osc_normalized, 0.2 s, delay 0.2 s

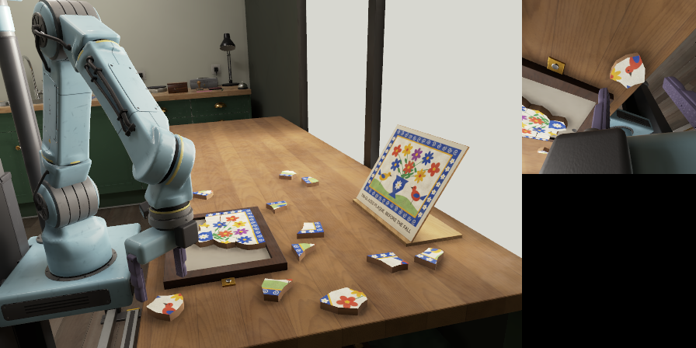R 317 -354 57, 0 0 -100, -75 -66 0, 69. Base. Camera 358 -933 397, 18 94 -30, 98 -20 -5

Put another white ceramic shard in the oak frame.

[0.002, -0.004, -0.065, 0.000, 0.000, 0.000, -0.70, 0.000, 0.000, 0.000]
